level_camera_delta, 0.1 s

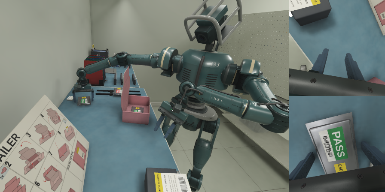R -402 520 997, 1 100 -1, -94 1 -35, 110. L 108 386 511, -40 90 -18, -80 -24 56, 40. Base. Camera 532, 4 41 91, 100 -9 0

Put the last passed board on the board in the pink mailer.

R500501500500500500474 L500500500 B500500500
